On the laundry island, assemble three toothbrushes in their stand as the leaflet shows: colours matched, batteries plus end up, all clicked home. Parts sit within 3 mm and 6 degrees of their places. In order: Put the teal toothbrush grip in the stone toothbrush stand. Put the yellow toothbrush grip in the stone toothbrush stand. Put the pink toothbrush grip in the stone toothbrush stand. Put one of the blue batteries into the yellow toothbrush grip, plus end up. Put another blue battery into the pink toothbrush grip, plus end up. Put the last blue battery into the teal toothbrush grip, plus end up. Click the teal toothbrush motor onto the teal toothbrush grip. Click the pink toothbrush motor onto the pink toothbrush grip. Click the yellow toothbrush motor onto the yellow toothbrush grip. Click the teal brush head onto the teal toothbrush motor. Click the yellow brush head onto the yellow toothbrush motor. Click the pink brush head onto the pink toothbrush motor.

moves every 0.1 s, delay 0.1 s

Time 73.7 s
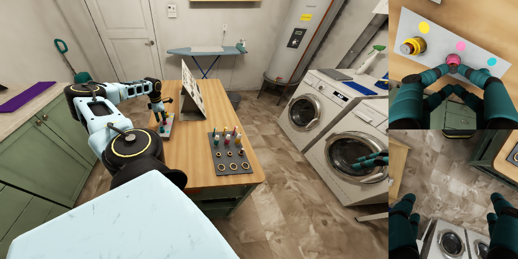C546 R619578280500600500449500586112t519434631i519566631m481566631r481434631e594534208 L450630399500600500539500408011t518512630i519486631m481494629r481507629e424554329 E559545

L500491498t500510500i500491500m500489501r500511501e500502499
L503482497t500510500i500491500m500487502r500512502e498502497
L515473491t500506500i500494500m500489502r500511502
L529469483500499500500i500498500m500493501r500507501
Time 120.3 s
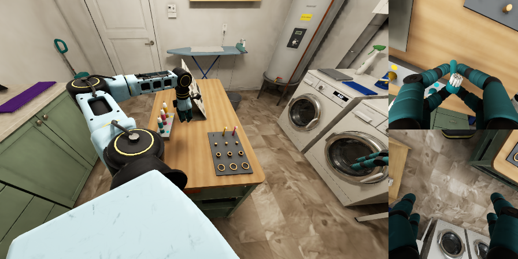C546 R619578280500600500449500586112t519434631i519566631m481566631r481434631e594534208 L482611380501600501540501408007t519511631i519489631m481494629r481506629e422550328 E559545

L435476502499503500500e477498470
L437477502499503501500i500511496m500505498r500495498
L443480501t500494498
L450485501500502501500i500511495
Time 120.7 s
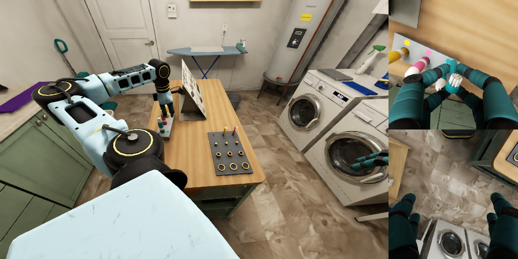C546 R619578280500600500449500586112t519434631i519566631m481566631r481434631e594534208 L462603381501600500537500407007t519511630i519488631m481494629r481506629e415549317 E559545

L462490500
L473495500m500505498r500495498
L485498499
Li500509496m500504498r500496498
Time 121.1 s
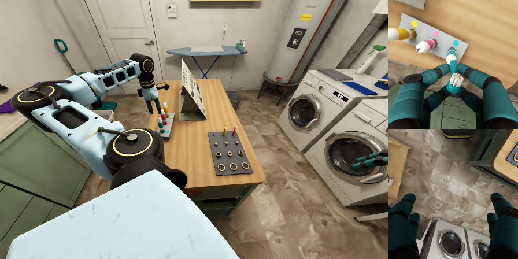C546 R619578280500600500449500586112t519434631i519566631m481566631r481434631e595534208 L450600381501600500536500407007t519512631i519489631m481494629r481506629e413548313 E559545

Lt500494498
hold
L499499499
hold
hold
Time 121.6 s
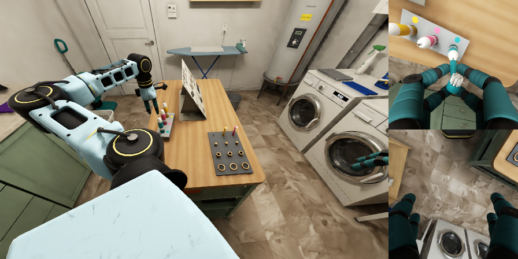C546 R619578280500600500449500586112t519434631i519566631m481566631r481434631e594534208 L448600381500600500536500407007t519512631i519488631m481494629r481507629e413548313 E559545

L499504499500503500500t500489495i500518492m500512494r500488494
L499508499500504499500t500481490i500528483m500522486r500477486
L499512499500504499500t500478488i500533479m500527482r500473482
L500512499i500533478m500527482r500473482
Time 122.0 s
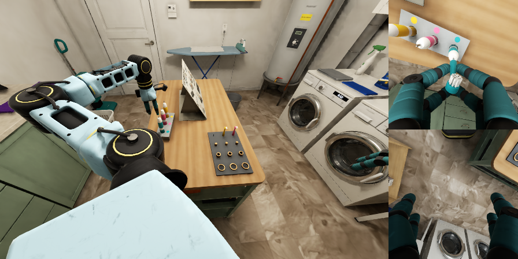C546 R619578280500600500449500586112t519434631i519566631m481566631r481434631e594534208 L448603382501600500533500405005t519510630i519489630m481495628r481505628e413548313 E559545

L500513499
L500513498i500533478
L500513498
L499515499
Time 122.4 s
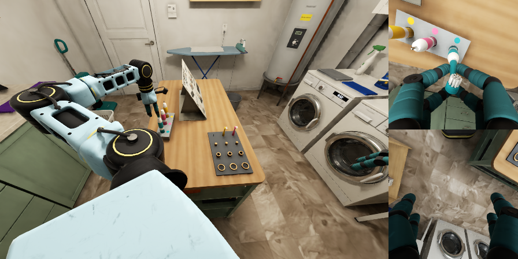C546 R619578280500600500449500586112t519434631i519566631m481566631r481434631e594534209 L448607382501600500532500405005t519510630i519489630m481495628r481505628e413549313 E559545

L499513499
L499513500
hold
L499507500
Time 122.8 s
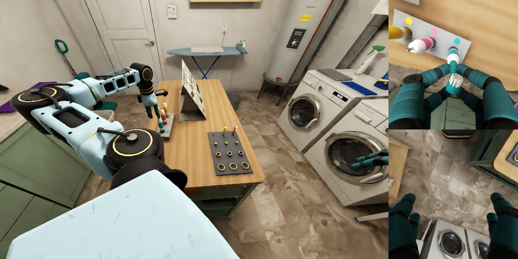C545 R619578281500600500449500586112t519434631i519566631m481566631r481434631e594534210 L448608382502600501532500405005t519510630i519489630m481495628r481505628e413549314 E559545

L499501500
L498495500
L498496500
L499499499
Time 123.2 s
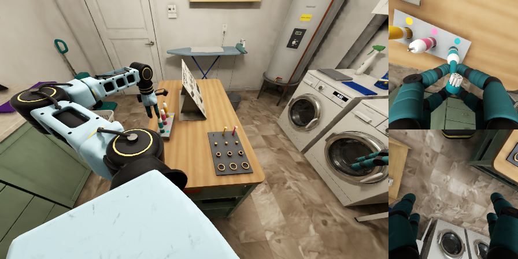C546 R619578280500600500449500586112t519434631i519566631m481566631r481434631e594534209 L448608382502600500532500405005t519510630i519489630m481495628r481505628e413549313 E559545

L500500498
hold
hold
hold
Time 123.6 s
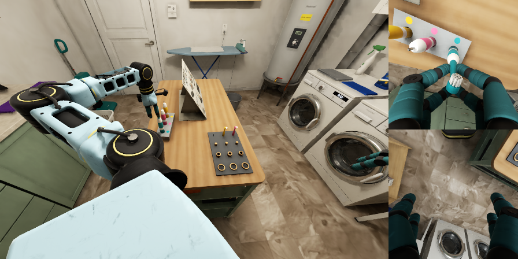C546 R619578280500600500449500586112t519434631i519566631m481566631r481434631e594534209 L448608382501600500532500405005t519510630i519489630m481495628r481505628e413548313 E559545

hold
Lt500489495i500518491m500514492r500486492
L500500498500499500500t500500501i500500501m500501500r500501500
Lt500502500i500498500m500498500r500502500
L499500498500500500500t500504500i500496500m500496500r500504500
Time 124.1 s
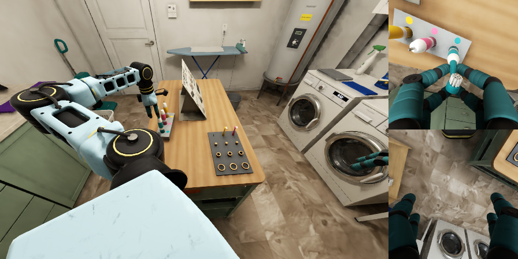C546 R619578280500600500449500586112t519434631i519566631m481566631r481434631e594534209 L448608382501600500532500405008t519512631i519488631m481494629r481507629e413548313 E559545

L499500499t500511500i500490500m500487501r500512501
L499497499t500518500i500482500m500482502r500518502
L500489499t500512501i500487501m500483502r500516502
L500479498i500493500r500511501e500501500
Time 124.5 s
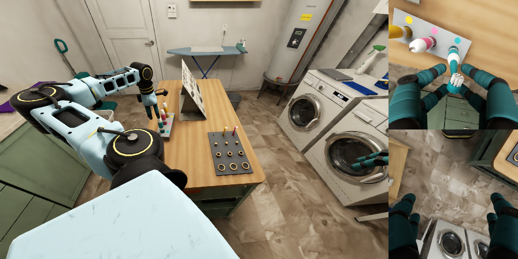C546 R619578280500600500449500586112t519434631i519566631m481566631r481434631e594534208 L448608382501600500532500405034t519526631i519476631m481481630r481520630e413548313 E559545

L500463498e501500502
L503451498500499500500m500497500
L520452497500495500500
L540464496500490500500r500501500
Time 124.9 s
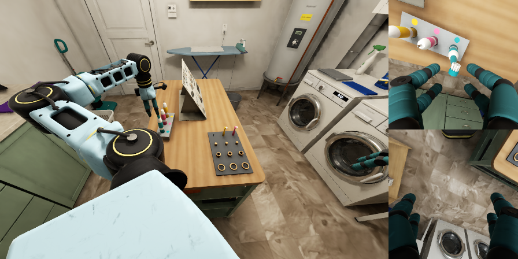C546 R619578280500600500449500586112t519434631i519566631m481566631r481434631e595534208 L449596382501600500533500405040t519528631i519472631m481473631r481527631e413548314 E559545

L557484495500485500500
L567502495500483500500
L569514494499482500500
L570520494500482500500
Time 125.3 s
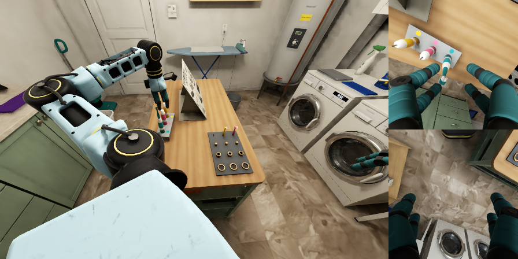C546 R619578280500600500449500586112t519434631i519566631m481566631r481434631e594534208 L467591381501600501547500412040t519528631i519472631m481472631r481528631e419547323 E559545

L570522494500482500500
L570523494500481499500
L570523494500481499500
L570523494500481499500
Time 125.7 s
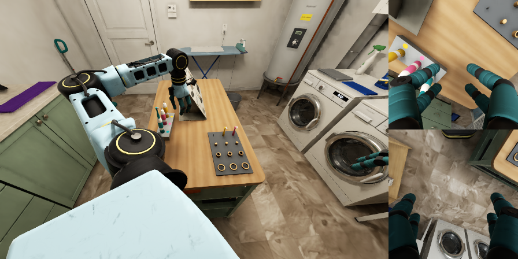C546 R619578280500600500449500586112t519434631i519566631m481566631r481434631e594534208 L490598379500600500565500424040t519528631i519472631m481472631r481528631e430549335 E559545

L571523494501482499500
L571524494501482499500
L571524495501482500500
L570525495501482500500
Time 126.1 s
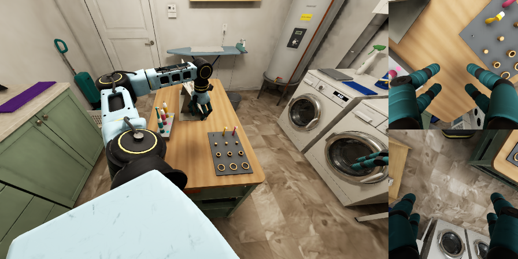C546 R619578280500600500449500586112t519434631i519566631m481566631r481434631e594534208 L513606378500600500579500439040t519528631i519472631m481472631r481528631e447555345 E559545

L568530495501483500500
L563536495501484499500e556518511
L550546496501487499500e547516506
L535553497501490499500
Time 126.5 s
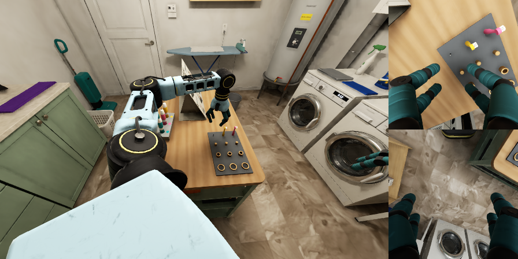C546 R619578280500600500449500586112t519434631i519566631m481566631r481434631e594534208 L535617377499600499590500456040t519528631i519472631m481472631r481528631e465561350 E559545

L519556498
L507552499
L501542499
L499530499
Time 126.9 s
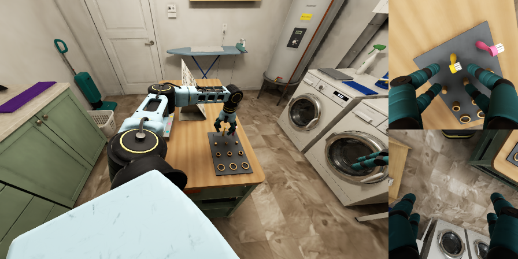C546 R619578280500600500449500586112t519434631i519566631m481566631r481434631e594534208 L542634376499600499592500462040t519528631i519472631m481472631r481528631e472566349 E559545

L499517499
hold
hold
hold
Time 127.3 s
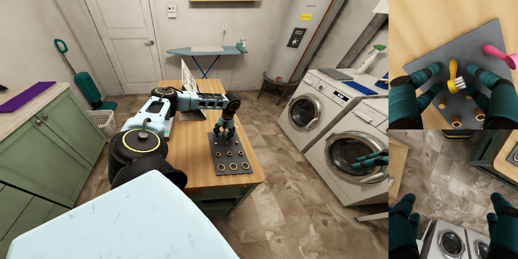C546 R619578280500600500449500586112t519434631i519566631m481566631r481434631e594534208 L542640376500600500592500462040t519528631i519472631m481472631r481528631e472568349 E559545

hold
Lt500488500i500512500m500511500r500488500
L500499499501499500500
Lt500487500i500512500m500512500r500488500
L499499499500500500500t500494500i500507500m500510500r500493500
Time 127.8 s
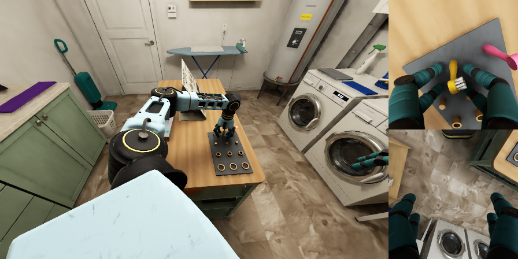C546 R619578280500600500449500586112t519434631i519566631m481566631r481434631e594534208 L542640376500600500593500462021t519518631i519481631m481481631r481519631e472568349 E559545

Lt500494500i500505500m500505500r500495500
Li500505500m500504500r500495500
L499498499t500495498i500506498m500505498r500494498
L499496499t500492496i500511495m500510495r500490495
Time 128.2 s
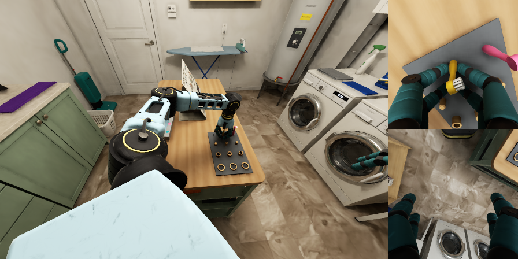C546 R619578280500600500449500586112t519434631i519566631m481566631r481434631e594534208 L542640376500600500592500462010t519512632i519487631m481488631r481512631e472568349 E559545

L500489499t500491496i500512495m500510496r500490496
L499481498t500493497i500510495m500506497r500494497
L493467499i500511495
L485456500500501500500
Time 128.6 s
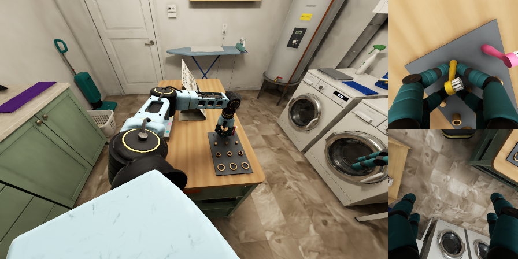C546 R619578280500600500449500586112t519434631i519566631m481566631r481434631e594534208 L542637376500600500592500462008t519511631i519488631m481494628r481506628e471566349 E559545

L472450501m500505498r500495498
L460451502500502500500t499492497
L448458503i500512495
L441464504500502500500
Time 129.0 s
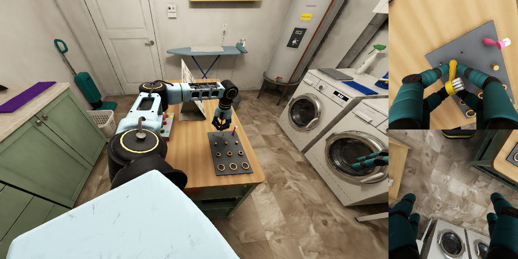C546 R619578280500600500449500586112t519434631i519566631m481566631r481434631e594534208 L533621377501600501592500461007t519511631i519488630m481494628r481506628e458560349 E559545

L437469505499502501500
L436472506499502501500
L435474509499502501500
L436474512500503501500
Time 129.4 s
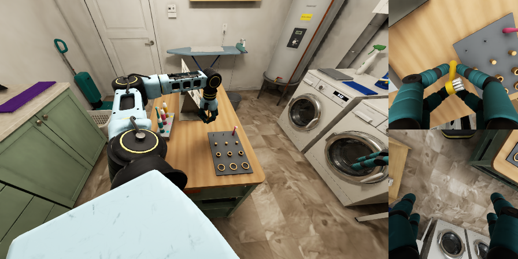C546 R619578280500600500449500586112t519434631i519566631m481566631r481434631e594534208 L513611380501600501591500459007t518511631i519488630m481494628r481506628e442553343 E559545

L437474516
L438473519500503501500e472492481
L440474523
L442474527499502500500
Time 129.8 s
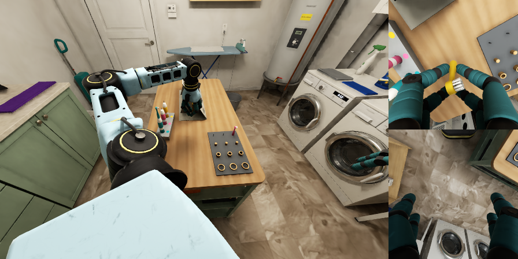C546 R619578280500600500449500586112t519434631i519566631m481566631r481434631e594534208 L492603385500600501590500456007t518511631i519488630m481494628r481506628e431549336 E559545

L444475531499502500500t501493497i499511496
L446474535500502501500
L447475537501502501500
L448478539501502501500
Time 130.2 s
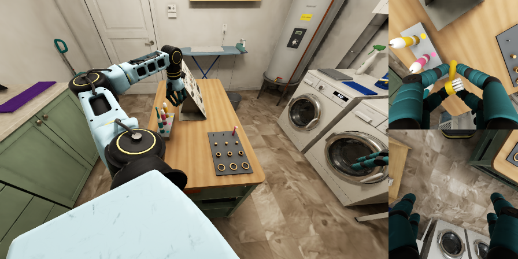C546 R619578280500600500449500586112t519434631i519566631m481566631r481434631e594534208 L474594396501600500589499454007t519511631i519487631m481494628r481506628e430549334 E559545

L449486540501503501500
L451497539
L461513530501502501500
L473525520
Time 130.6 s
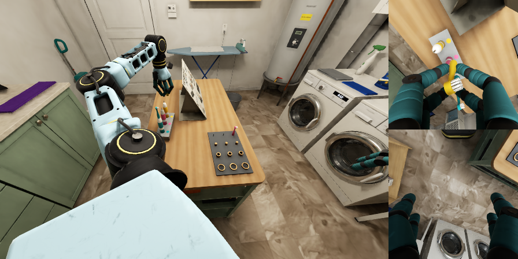C546 R619578280500600500449500586112t519434631i519566631m481566631r481434631e594534208 L457591410501600500587499451007t519511631i519487631m481494628r481506628e435550338 E559545

L485528510i499512495
L493523504
L497514500
L499506499
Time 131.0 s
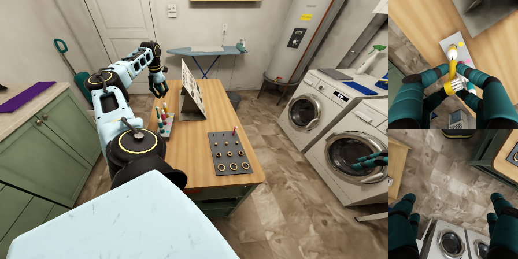C546 R619578280500600500449500586112t519434631i519566631m481566631r481434631e595534208 L452599414500600500587500451007t519511631i519487631m481494628r481506628e435550339 E559545

hold
L500500499
hold
hold
L501503498500501503500t499488494i499520489m500513493r500487493
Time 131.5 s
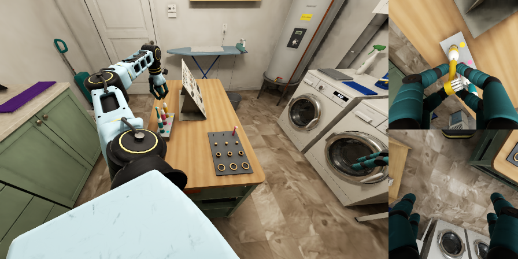C546 R619578280500600500449500586112t519434631i519566631m481566631r481434631e594534208 L452600414500600500587500451007t519511631i519487631m481494628r481506628e435550339 E559545

L502507498500502506500t499480489i499531481m500523485r500477485
L502511498t500479488i499533479m500525483r500475483
L501512498t500479488m500525483r500475483
L500513498t500479489
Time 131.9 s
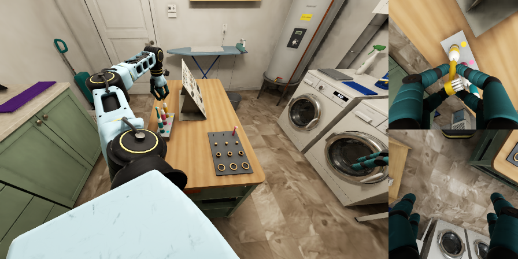C546 R619578280500600500449500586112t519434631i519566631m481566631r481434631e594534208 L453603414495600500586504449006t519510630i519488630m481495628r481505628e436551339 E559545

L499513498
L499513498
L499514498
L499513499
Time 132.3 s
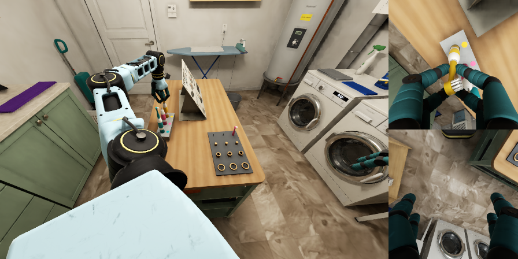C546 R619578280500600500449500586112t519434631i519566631m481566631r481434631e594534209 L452607414495600501586505449005t519510630i519488630m481495628r481505628e436551340 E559545

L499512499
L500509500
L499507500
L499500500499500501500
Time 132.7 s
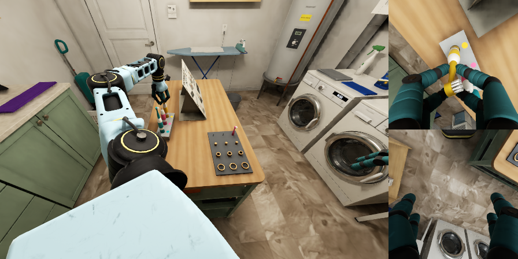C545 R619578281500600500449500586112t519434631i519566631m481566631r481434631e594534210 L452608415495600502586505450005t519510630i519488630m481495628r481505628e435551340 E559545

L499494500
L500496500
L500499499
hold
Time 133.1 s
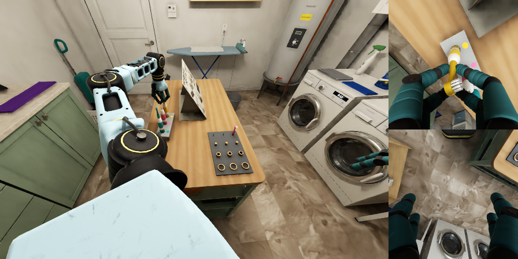C546 R619578280500600499448500586112t519434631i519566631m481566631r481434631e594534208 L452608414495600501586505450005t519510630i519488630m481495628r481505628e436551339 E559545

hold
hold
L500500499
hold
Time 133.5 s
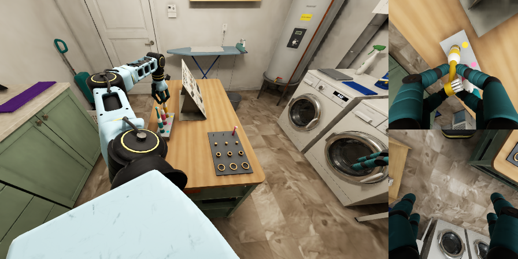C546 R619578280500600500449500586112t519434631i519566631m481566631r481434631e594534208 L452608414494600501586505450005t519510630i519488630m481495628r481505628e436551339 E559545

hold
L500500498500499500500t500489495i500518492m500513493r500487493
Lt500500499i500499500m500499500r500499500
Lt500502500i500498500m500498500r500502500
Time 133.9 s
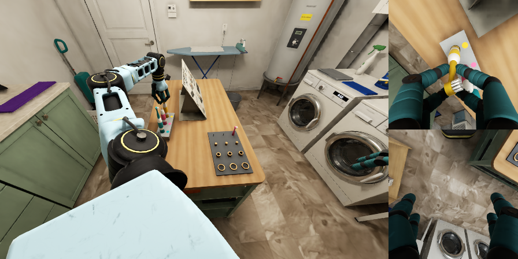C546 R619578280500600500449500586112t519434631i519566631m481566631r481434631e594534208 L452608414494600501586505450007t519511630i519487630m481494628r481506628e436551339 E559545

L500500499500501500500t500504500i500496500m500496500r500504500
L499499499t500511501i500490500m500489501r500512501
L499497498t500518501i500483500m500483502r500518502
L499489498t500513500i500488500m500484502r500516502
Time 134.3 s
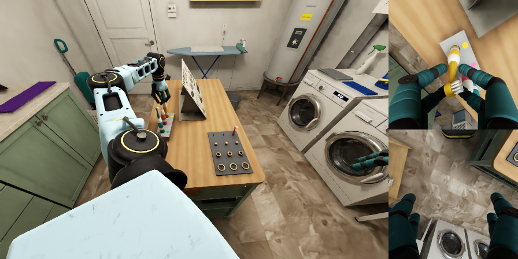C546 R619578280500600500449500586112t519434631i519566631m481566631r481434631e594534208 L452608414494600500586505449028t519522631i519478631m481484629r481516629e436551339 E559545

L500480498t500506500i500494500m500489501r500511501
L500464498m500494501r500506501
L503453496m500496501
L514452488500498500500
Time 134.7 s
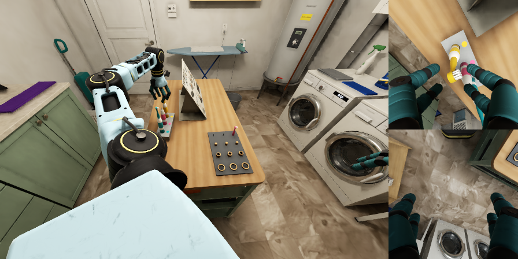C546 R619578280500600500449500586112t519434631i519566631m481566631r481434631e594534208 L453598414495600501586505449040t519528631i519472631m481473631r481527631e436550339 E559545

L528461479500497500500r500501500
L542479470500496499500r500501500
L551497464500495499500e492501495
L555511460499495499500
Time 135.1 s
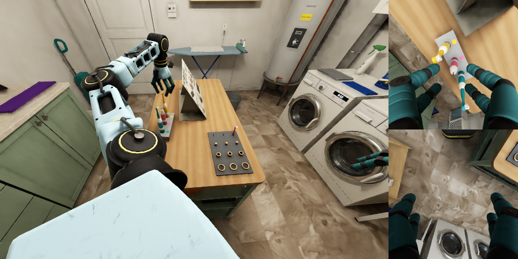C546 R619578280500600500449500586112t519434631i519566631m481566631r481434631e594534208 L464589406495600501588505453040t519528631i519472631m481472631r481528631e434549338 E559545

L556519460499494499500
L556522461499494498500
L557522463499494498500
L559522465499495498500
